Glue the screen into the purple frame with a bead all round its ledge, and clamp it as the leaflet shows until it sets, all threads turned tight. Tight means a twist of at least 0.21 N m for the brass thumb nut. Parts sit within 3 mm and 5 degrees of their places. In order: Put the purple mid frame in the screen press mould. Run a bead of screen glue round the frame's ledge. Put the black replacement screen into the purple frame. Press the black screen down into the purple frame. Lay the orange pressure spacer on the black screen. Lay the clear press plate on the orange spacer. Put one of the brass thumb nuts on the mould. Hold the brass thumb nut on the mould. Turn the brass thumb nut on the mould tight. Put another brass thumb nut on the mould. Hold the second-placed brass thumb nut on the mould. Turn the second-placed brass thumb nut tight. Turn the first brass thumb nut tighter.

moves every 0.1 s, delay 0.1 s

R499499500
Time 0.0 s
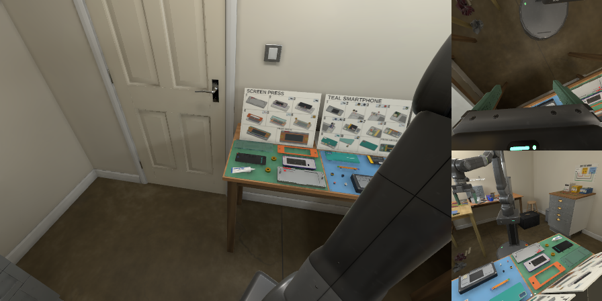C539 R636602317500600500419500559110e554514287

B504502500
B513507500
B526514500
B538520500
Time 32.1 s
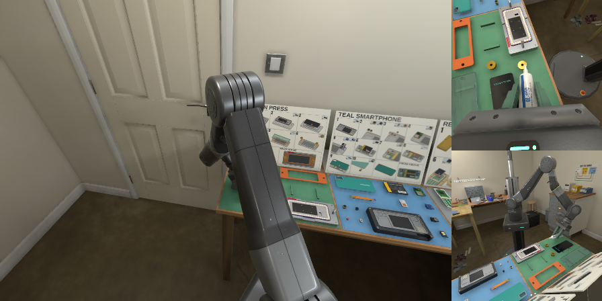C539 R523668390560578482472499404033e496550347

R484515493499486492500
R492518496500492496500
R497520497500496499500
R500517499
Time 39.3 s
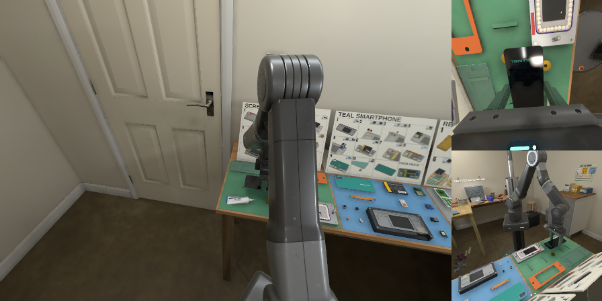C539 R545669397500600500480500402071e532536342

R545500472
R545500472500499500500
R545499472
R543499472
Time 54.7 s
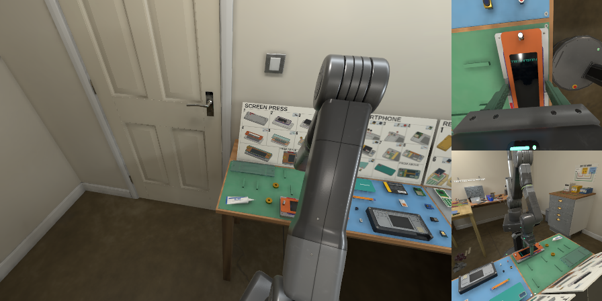C539 R582676375500600500480500402078e553536339

R495472505500500500506
R487477515
R478487525
R472495534
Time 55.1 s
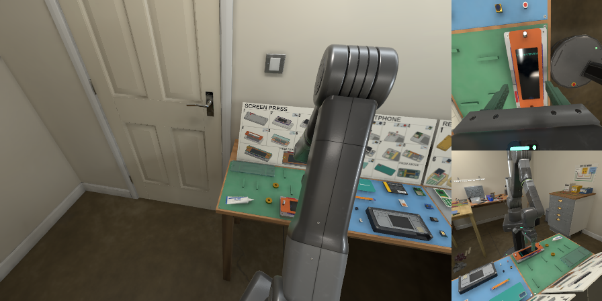C539 R578667380500600500480500402081e548532336

R469498538
R468499539
R468500539
R468500539
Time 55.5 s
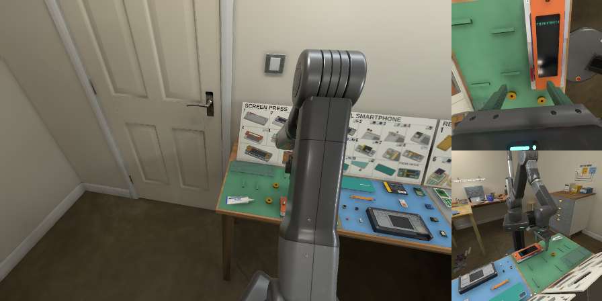C539 R564666397501600500480500402084e540537343

R467500539
R467500539
R468499539
R468499539
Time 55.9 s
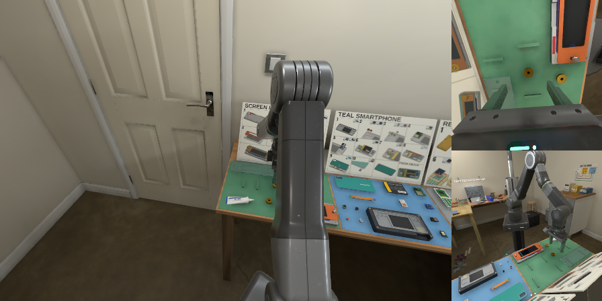C539 R550666415501600499480499402084e532544351

R469499538
R472500534
R476500528
R484499519
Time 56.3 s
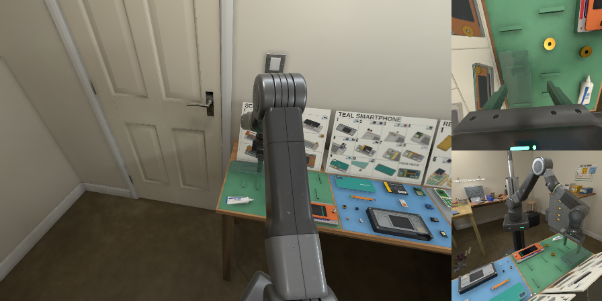C539 R537666431501600499480499402084e526553358

R491499511
R496499505
hold
hold
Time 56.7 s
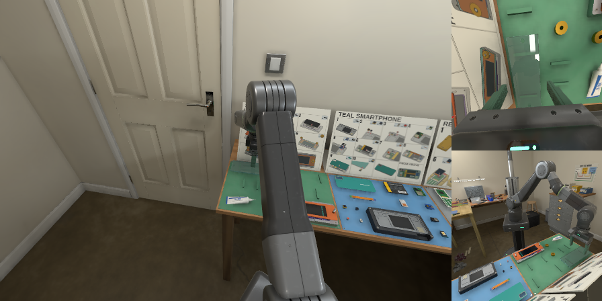C539 R533666436500600500480500402084e524555360

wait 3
R501498498
hold
R501499499
hold
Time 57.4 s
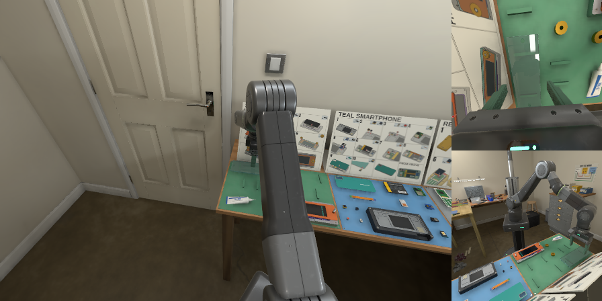C539 R533666436500600500480500402084e525555359

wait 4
R500503498
R500509499500499500500
R500517499
R499522500
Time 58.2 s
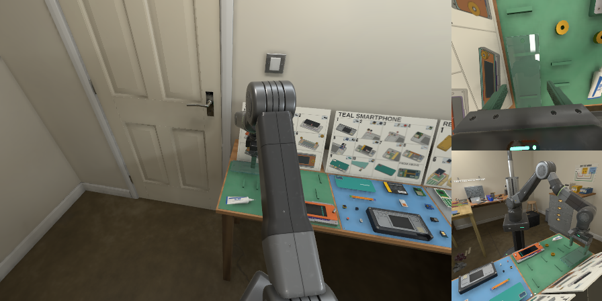C539 R533669436500600500481500402084e524557361

R499521499
R500518499
R500513499
R500510499
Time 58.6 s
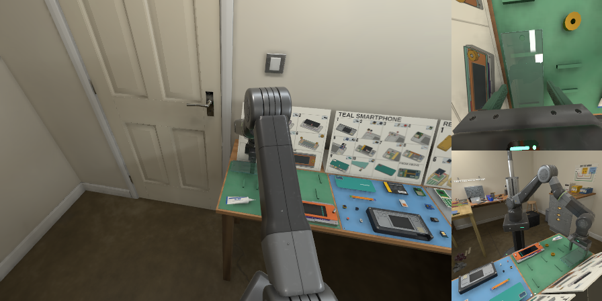C539 R533679436500600500481500402084e524562364

hold
R500500499
R501499499501499500481
hold
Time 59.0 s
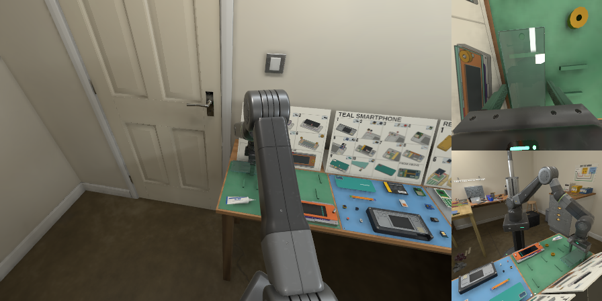C539 R533681436500600500481500402084e524563365

R500499498500500500500
hold
hold
hold
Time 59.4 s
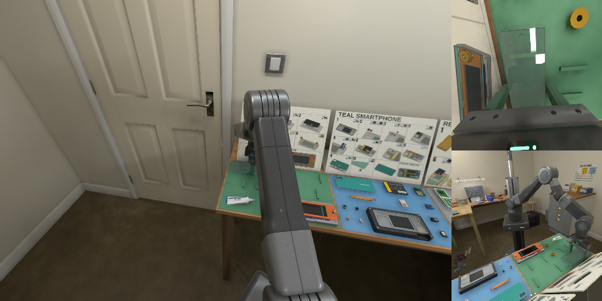C539 R533681436500600500481500402075e524563365

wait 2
R500493499
R501486499
R502476497
R504470494
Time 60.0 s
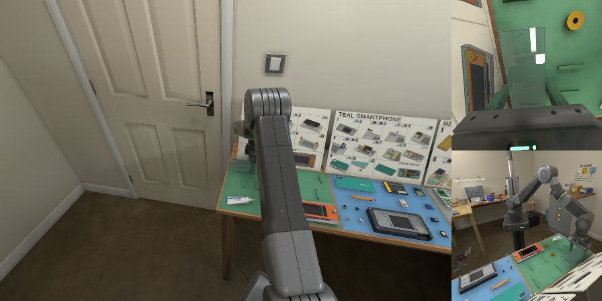C539 R533676435500600500481500402075e524559362

R512475484
R521486474
R528494466
R531497461
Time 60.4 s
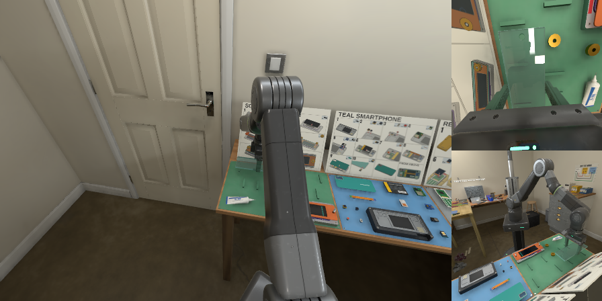C539 R541669425500600500481500402075e529550356

R532499458
R533499458
R533499458
R533499458
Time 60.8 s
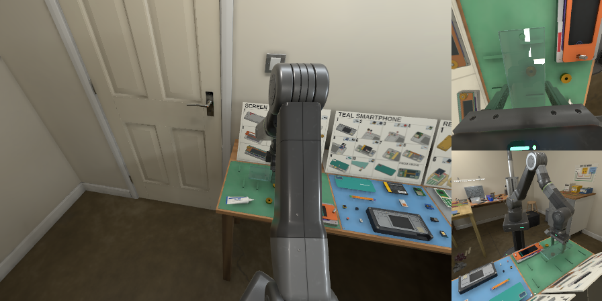C539 R556669407500600500481500402075e537541348

R533499458
R533499458
R533499459
R532500459
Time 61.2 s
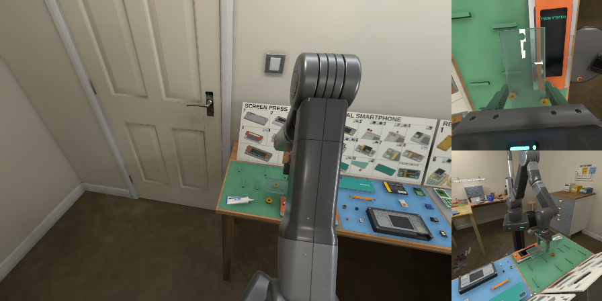C539 R570669390500600500481500402075e545536340

R529500463
R524499469
R517499478
R510499486
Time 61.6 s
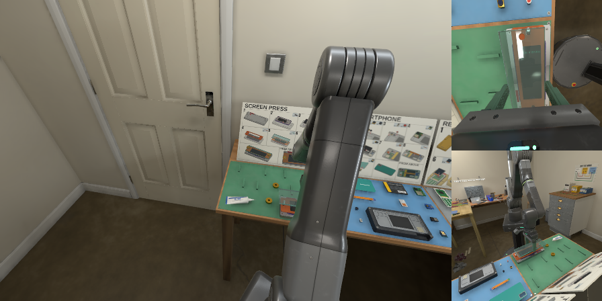C539 R581669376500600500481500402075e552533335

R504499493
hold
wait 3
R500499500
hold
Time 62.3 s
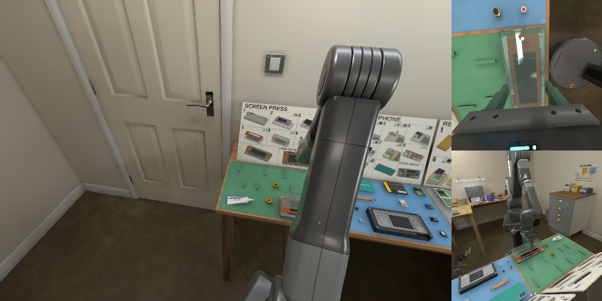C539 R582669375500600500481500402075e552532335

hold
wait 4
R499502499
R498506498
R498512498
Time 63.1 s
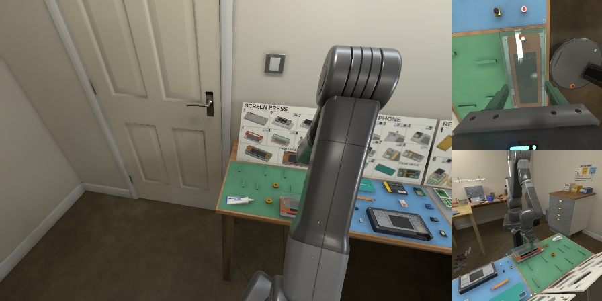C539 R582670375500600500481500402075e552533336

R499514499
R500513499
R500508499
R500504499
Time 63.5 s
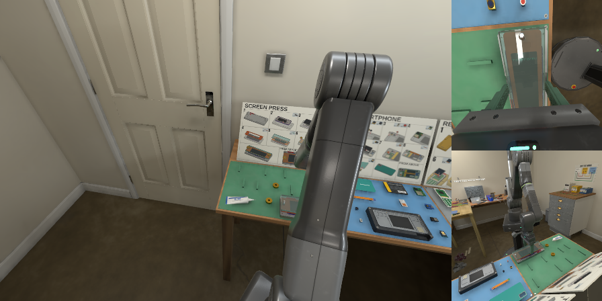C539 R582676375500600500481500402075e554537340

hold
hold
R500499499500501500510
R500499499500501500509
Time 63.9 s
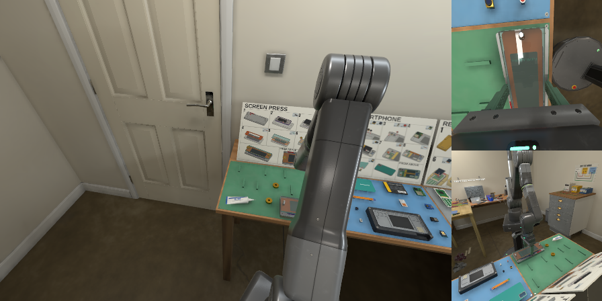C539 R582677375500600500481500402075e554537340

R500499499500500500500
hold
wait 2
R500495499
R499488500
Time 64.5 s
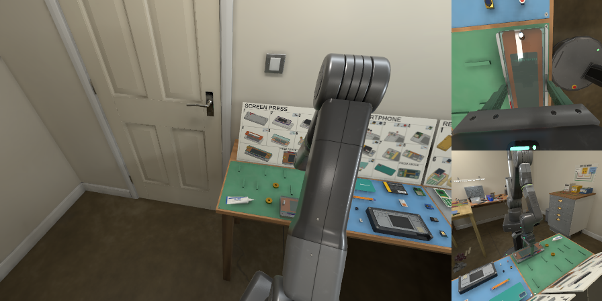C539 R582677375500600500481500402084e554536339

R498480501500498500500
R495475505500495500460
R488480515500489500460
R480490525500482500460
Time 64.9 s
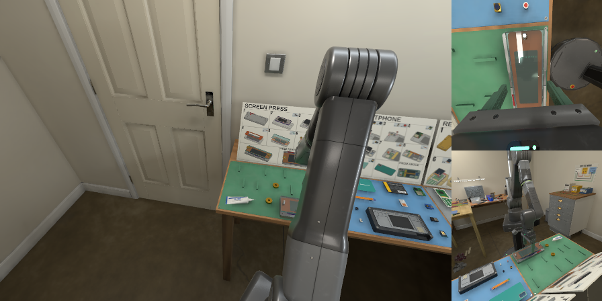C539 R580668377500600500486500401084e550532335

R474499533500476500500
R471502537500473500463
R470503538500473500500
R471503537501473501500
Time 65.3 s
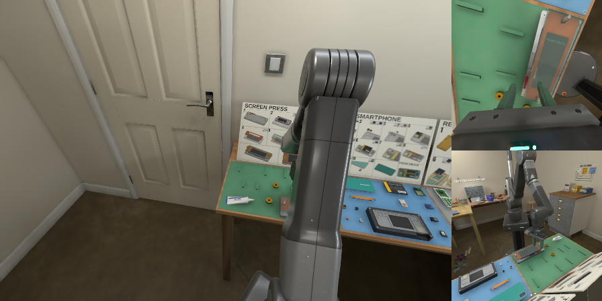C539 R569667392501600500523499403044e543536342

R474503533501476501500
R478502527500480500500
R485501518500486500500
R491500510501492501500
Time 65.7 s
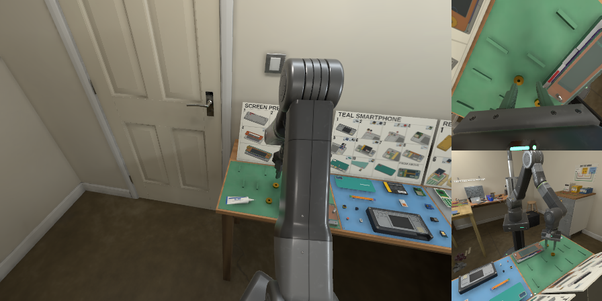C539 R558669406501600499555499416039e537541348

R497499504
R499499501501499500500
R500499499
R500499498500500500500
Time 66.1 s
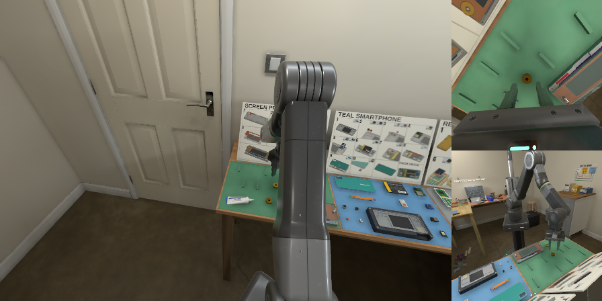C539 R556669408500600500559500419039e537542348

hold
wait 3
R501503499
R501508499
R500514499
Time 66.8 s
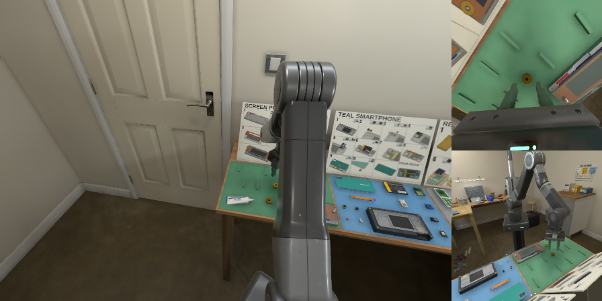C539 R556670408500600500559500419039e537543349

R500519499
R500519499
R500516499
R500512499
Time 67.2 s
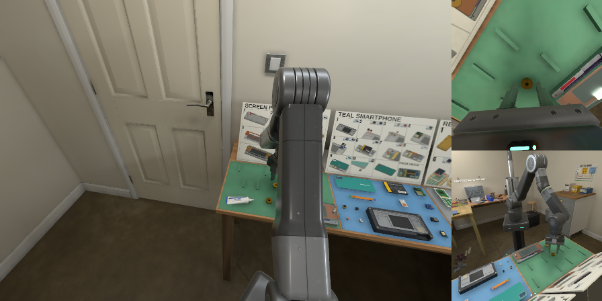C539 R556678408500600500559500419039e537547354

R500509499
R500505499
hold
hold
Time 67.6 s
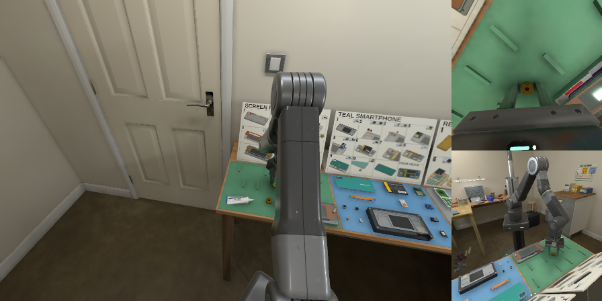C539 R556682408500600500559500419039e537549355

R501499499500500500461
hold
hold
R500499498
hold
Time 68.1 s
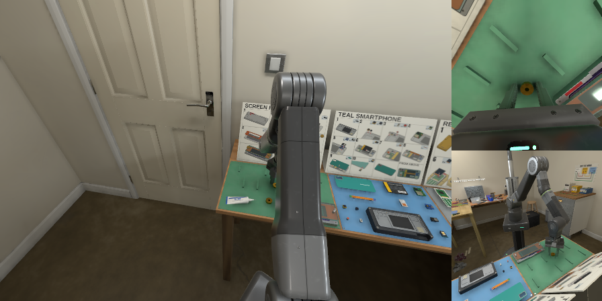C539 R556682408500600500559500419029e537549355

hold
hold
hold
R500494499
R500487499
